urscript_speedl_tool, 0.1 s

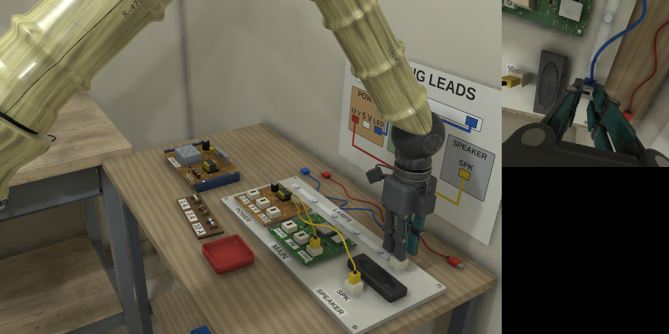R 279 579 764, 1 100 1, 87 -1 49, 18. Base. Camera 645, 0 47 88, 100 1 0

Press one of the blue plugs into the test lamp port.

speedl(in_tool([-0.019, -0.001, -0.006, 0.00, 0.00, 0.00]), a=5)
rq_move(221)
set_base([0.000, 0.000, 0.00])
